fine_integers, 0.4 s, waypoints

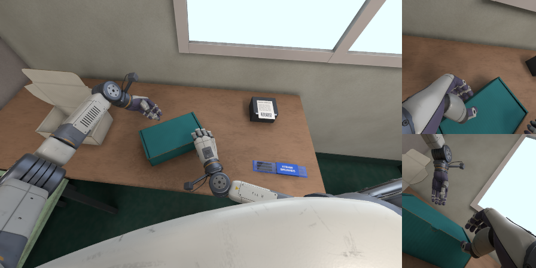R 477 -88 104, 77 5 -64, 63 6 77, 30, tips 15 25 125, 21 70 126, 4 70 126, -13 68 121, -27 71 109. L 625 49 128, -46 -57 -68, -88 16 46, 25, tips 15 -26 125, 21 -66 125, 4 -66 125, -12 -67 121, -27 -68 109. Base. Head -14 57. Camera 118 -18 719, 52 -13 -84, -24 -97 0
47669,-8755,10417,16290,17764,8236,2967,1533,2496,12451,2111,6957,12574,426,6969,12570,-1269,6849,12138,-2743,7061,10917,62550,4900,12773,16435,-16438,1094,2539,1517,-2597,12458,2099,-6633,12546,374,-6639,12543,-1208,-6660,12142,-2707,-6839,10910,0,0,0,-2475,9989

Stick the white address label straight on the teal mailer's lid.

49078,-17829,12691,16535,16102,8112,2565,1482,2624,12462,2105,6663,12531,426,6741,12481,-1270,6792,12126,-2733,7003,10915,62110,5677,14869,16603,-19312,2304,2167,1427,-2817,12420,2098,-6550,12533,374,-6484,12492,-1210,-6619,12142,-2712,-6802,10909,5,-4,3,-2467,9986
